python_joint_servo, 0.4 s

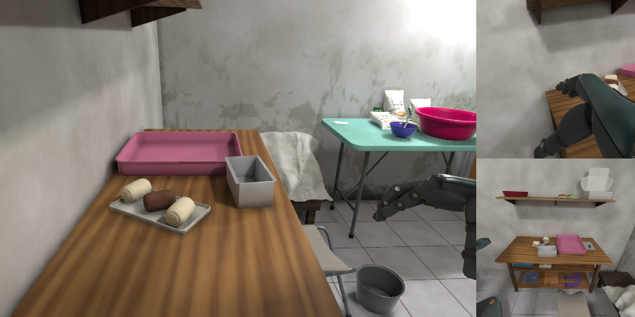R joints -12 41 -55 128 -8 -8 69, 237 104 233, -5 85 -53, 86 30 40, 96, tips 15 -12 123, 21 106 124, 4 106 125, -13 107 122, -28 104 102. Torso joints 886. Base. Camera 126 518 476, 73 -58 -37, -61 -79 3
arm.servo_j([-0.207, 0.714, -0.963, 2.226, -0.135, -0.131, 1.198])
arm.gripper.move(0.096)
arm.move_thumb(0.015, -0.012, 0.123)
arm.move_index(0.021, 0.106, 0.124)
arm.move_middle(0.004, 0.106, 0.125)
arm.move_ring(-0.013, 0.107, 0.122)
arm.move_little(-0.028, 0.104, 0.102)
torso.move(0.886)
base.move(0.000, 0.000, 0.000)

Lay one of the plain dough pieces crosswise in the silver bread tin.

arm.servo_j([-0.212, 0.725, -0.954, 2.228, -0.132, -0.118, 1.202])
base.move(0.009, -0.030, 0.066)
